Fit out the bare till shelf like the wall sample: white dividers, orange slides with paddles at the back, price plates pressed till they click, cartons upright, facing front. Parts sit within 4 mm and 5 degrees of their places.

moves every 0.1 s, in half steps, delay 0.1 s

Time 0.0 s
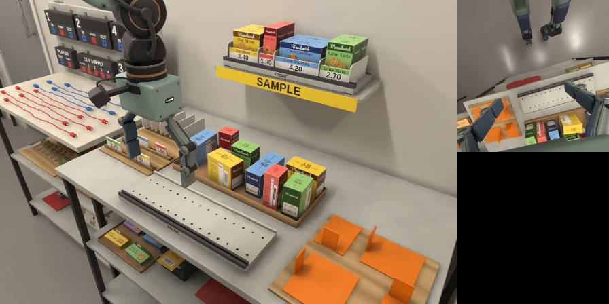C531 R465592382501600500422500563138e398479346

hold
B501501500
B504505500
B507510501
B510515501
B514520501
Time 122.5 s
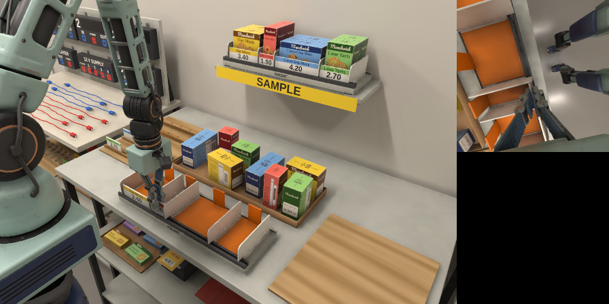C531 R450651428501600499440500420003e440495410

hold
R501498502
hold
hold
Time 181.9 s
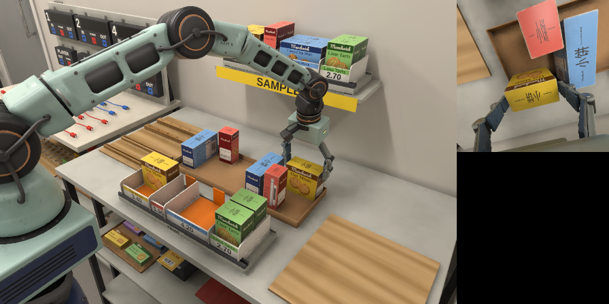C531 R555645461511598514422500563105e477539416

hold
hold
R500498500
R500478500
R500452500
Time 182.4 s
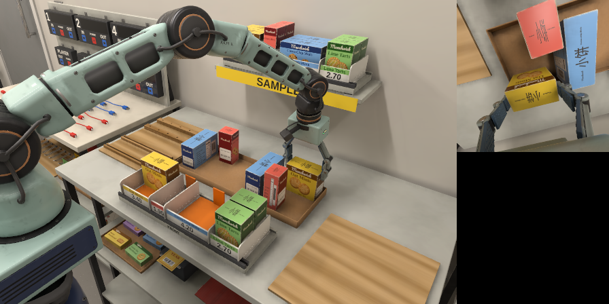C531 R555644461511598514422500563104e477538416

R500422500
R498406501
R494408500
R487420499500498500500
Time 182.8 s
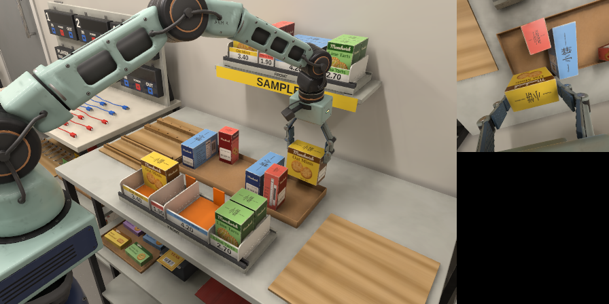C531 R555626461511598514422500563104e473528414

R477434498e471454500
R464442498
R453454496
R446464494
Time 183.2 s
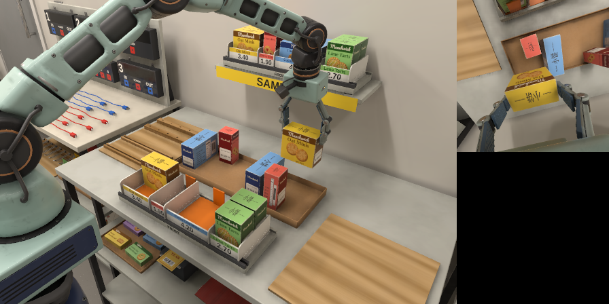C531 R547613460511598514422500562104e465516413

R436474493
R423482492498498501500
R406488491
R390494491
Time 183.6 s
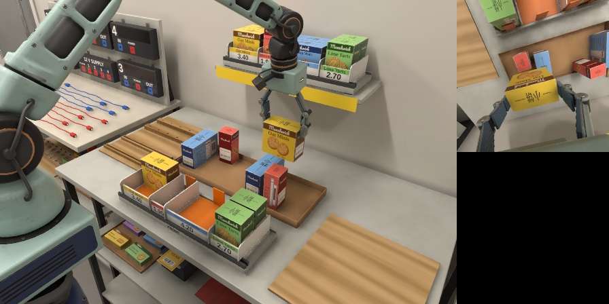C531 R531609458512598514421500562104e453503410

R381494490
R380494488499498502500
R380494488
R378494488
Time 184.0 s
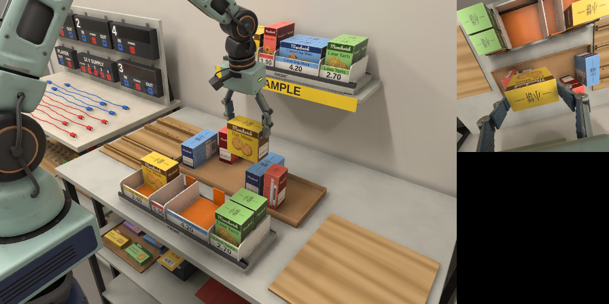C531 R504608456511598514421500561104e437490404

R378494488
R380494488498498501500
R382494487
R380494488
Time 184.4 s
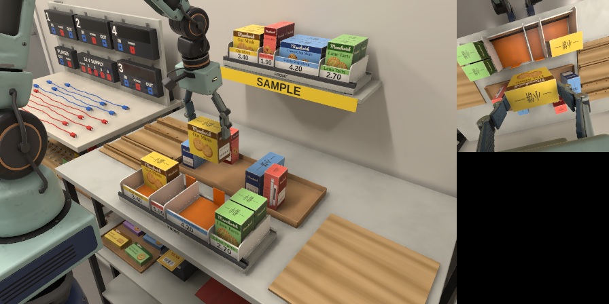C531 R475607452512598514421501561104e422482394

R380494488499498502500
R380496488
R389496490
R398498491
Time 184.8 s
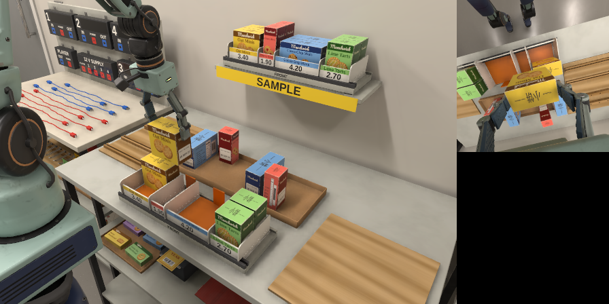C531 R452606450511598514420501560104e413478383

R421510491
R442524493
R464534498
R481540499
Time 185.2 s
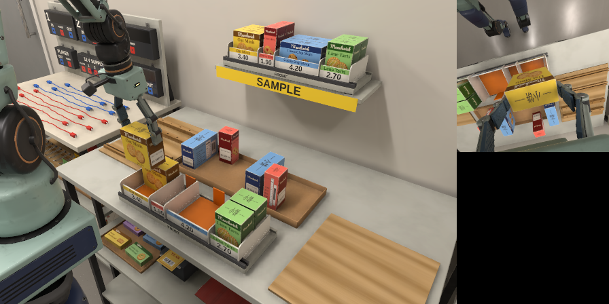C531 R438610449511598514420500560104e411478382

R491532498
R498520499
R500510500
R500504500500498500500
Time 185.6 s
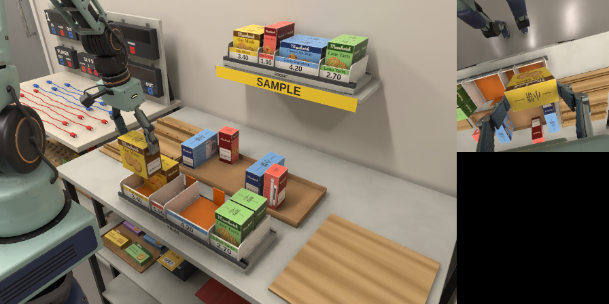C531 R437616448510598514420500560104e411479387

R500502500
hold
hold
hold
R502518501502502501500
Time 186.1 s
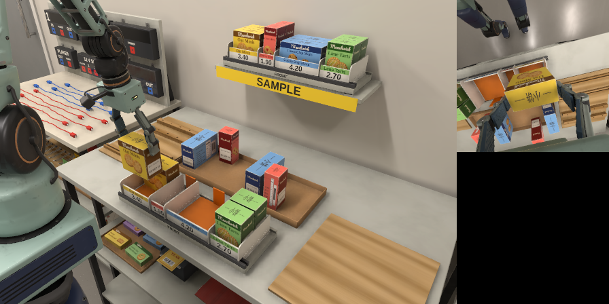C531 R437616448510598514420500559104e411479387

R503538503
R502552501
R499556502
R498560501
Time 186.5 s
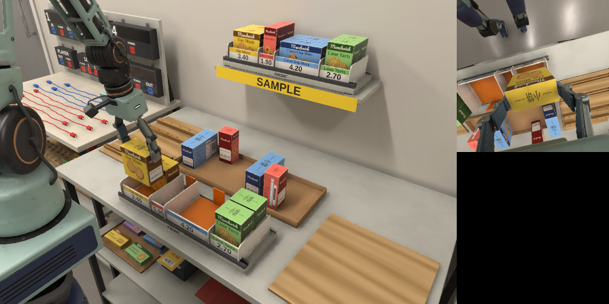C531 R438625449510598515420499560104e413482397

R500558500
R502550499
R501538502
R501526502
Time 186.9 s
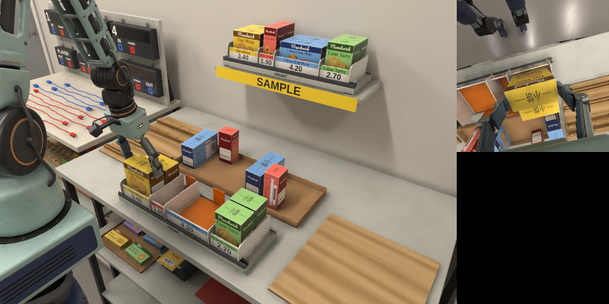C531 R438637449510598515420499560104e416488408

R502518501
R502512501
R501508502
hold
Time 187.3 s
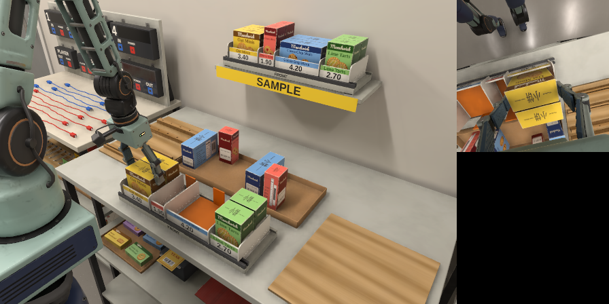C531 R438641450510598515420499560104e417490411

hold
R500500500
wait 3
R500500500500500500510
hold
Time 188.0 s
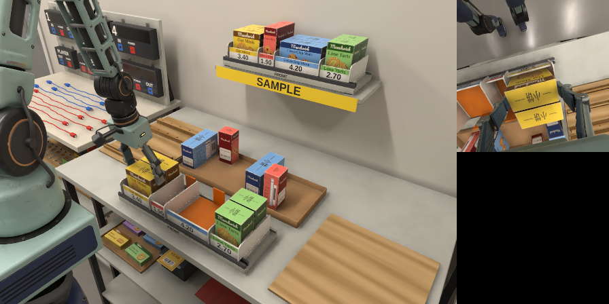C531 R438641450510598515420499560110e417490411

hold
hold
R499492498
R496472495
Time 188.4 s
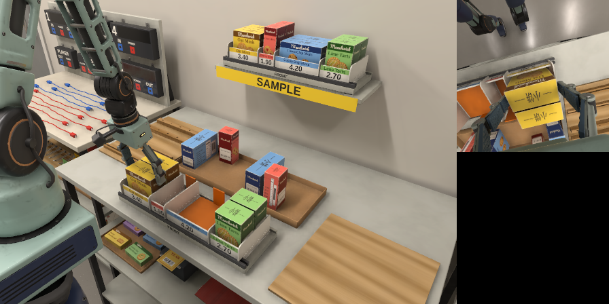C531 R438640449510598515420499560114e417490411

R496456493501506502500
R504450491499514502500
R519454493498518501500
R538462496498522501500
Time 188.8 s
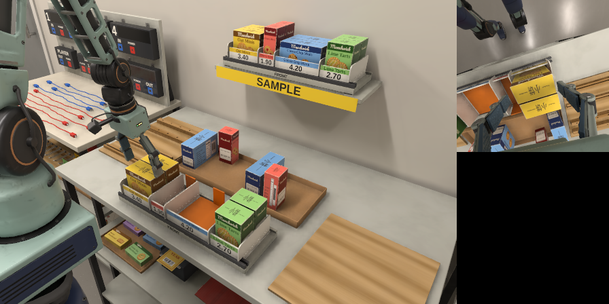C531 R440629448511599513427499568114e413484401

R557472496496528501460
R578482497497536503460
R595488496497542503460
R611490496495546505460
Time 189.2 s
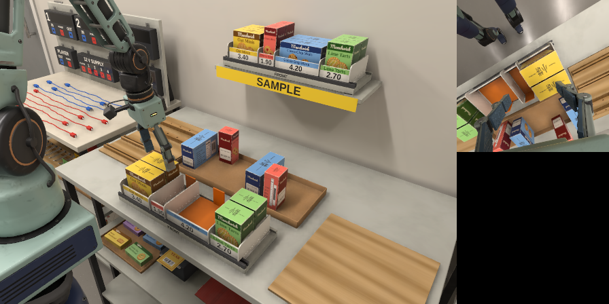C531 R456625447511599509445499584097e417484401

R622490499495550505500
R626490498497554505500
R622490499499554504500
R622492497499552504500
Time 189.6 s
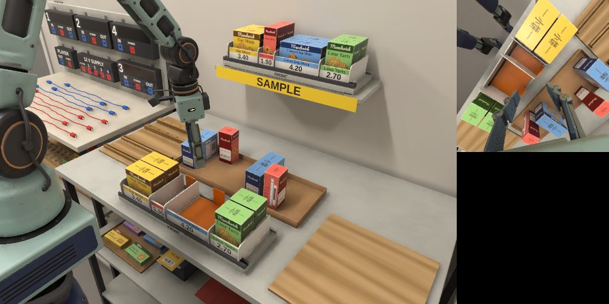C531 R482623447508600502482499598069e428490408

R624492498499552504500
R626492498499552504500
R624490497501552504500
R616490499501550504500
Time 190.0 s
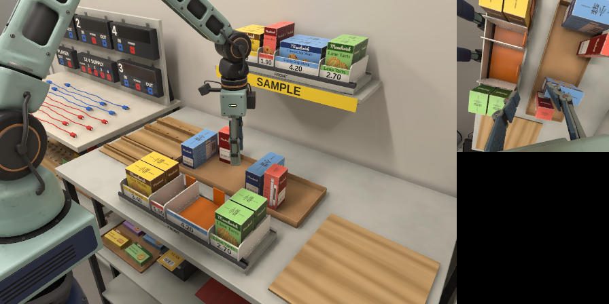C531 R510621446504600499522500598069e443501416

R604494500501544504500
R583504500502536501500
R560514500502526499500
R537526500502520499500
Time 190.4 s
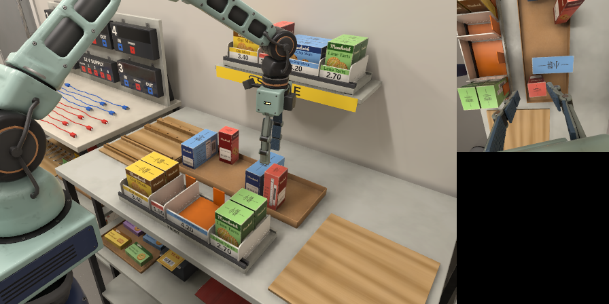C531 R530622446500600499550501587069e455512419

R521534500502518499500
R508528500502512499500
R502516501502506499500
R500508500
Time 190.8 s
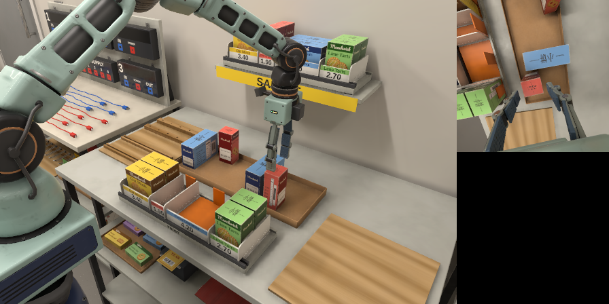C531 R531627446500600500557500582069e458517420

R500504500
hold
hold
R498516499
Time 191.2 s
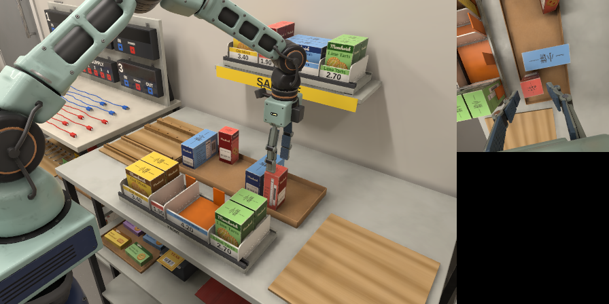C531 R531628446500600500557500582069e459517420

R497532497500502500500
R499542496
R499540498
R499530498
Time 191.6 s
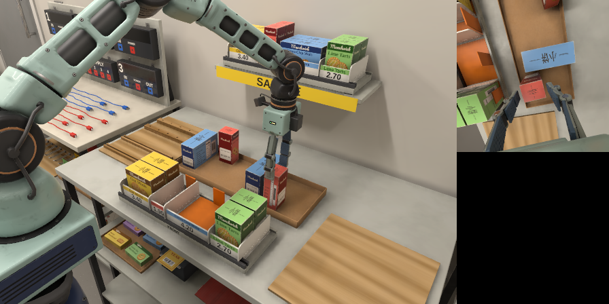C531 R531636446500600500558500582069e460520421

R500518500500500500484
R500510500
hold
hold
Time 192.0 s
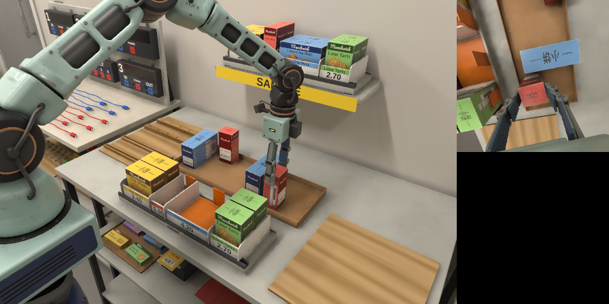C531 R531638446500600500558500582054e461522422

R500494500
R500474500
R500448500500500500497
R500426500500500500496
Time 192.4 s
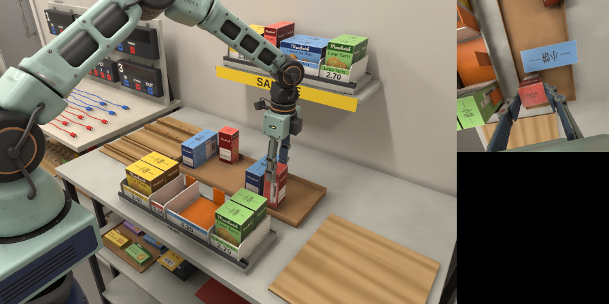C531 R531631446500600500558500582053e460519421

R498416501500496500508
R492422500500480500500
R484434500500462500500e477464486
R473446501500446500500
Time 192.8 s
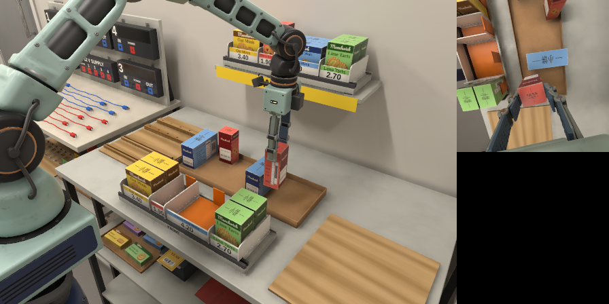C531 R529616446500600500545500589053e454510417

R468454503500438500500
R459462501500434500500
R451470501499434502500
R440480502499430502500
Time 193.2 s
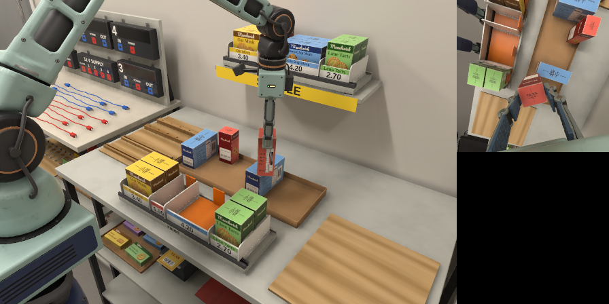C531 R520608446500600500497500600053e448501411

R437486503501426502500
R434490502500426500500
R434492502500426500500
R433494504501426502500
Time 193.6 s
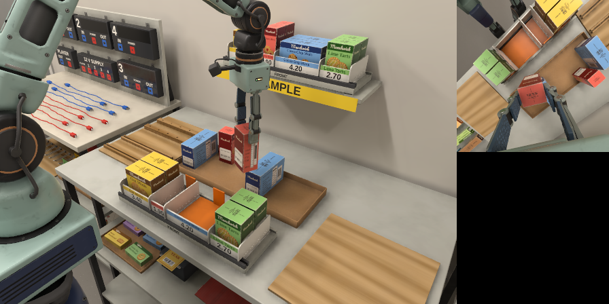C531 R506605446501600500444500583053e441493405

R434492502501426502500
R434492502501426502500
R434494502501426502500
R435494504500426500500
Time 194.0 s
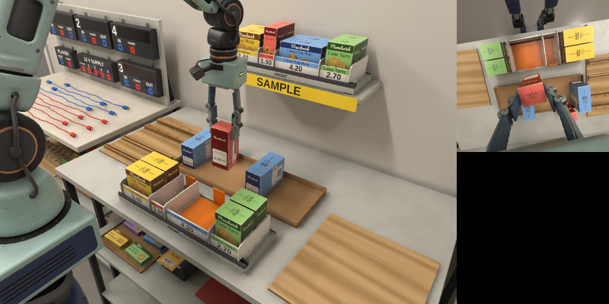C531 R491604447500600501408500539053e435487398

R434494502498426501500
R432494502499424502500
R434494502501424502500
R438500503501430502500
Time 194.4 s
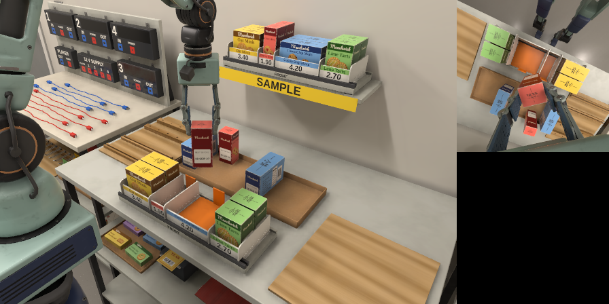C531 R477603447500600500401500483053e430483392

R442508502501434502500
R453522503500438500500
R465534501500440500500
R475544501501444502500
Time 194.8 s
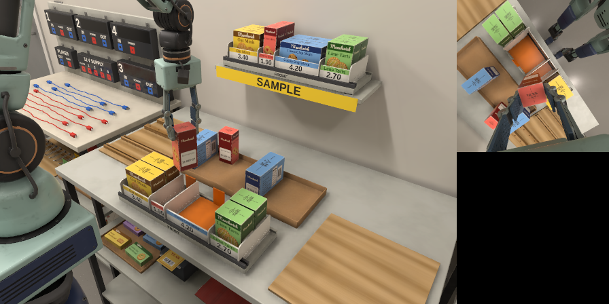C531 R466607447501600500421500439053e428482391

R485546500501450502500
R494536500501466502500
R498522501500482500500
R500512500
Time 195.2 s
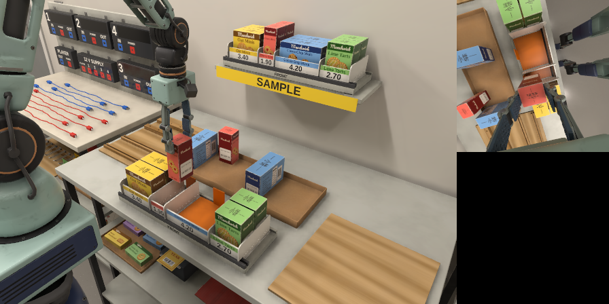C531 R464615447500600500440500420053e432484394

R500506500500498500500
hold
hold
hold
R499516498501500498500
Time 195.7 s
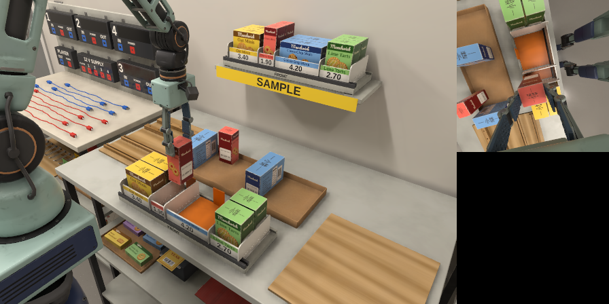C531 R464616447500600500441500420053e432484394

R499534496503500495500
R499548498
R501552502
R502550501e512520536
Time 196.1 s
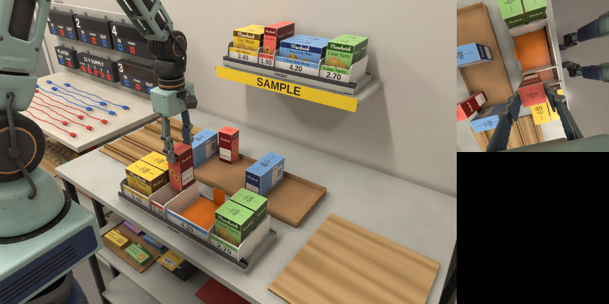C531 R464624447502600501441502420053e435487399

R502542499e509518531
R498528501e509514518
R500518500e507508510
R500512500e505506509
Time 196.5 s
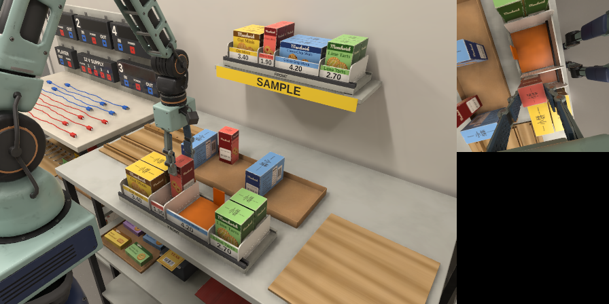C531 R465632448502600501441502420053e437491404

R500508500e504504505
R500504500e502502501
hold
hold
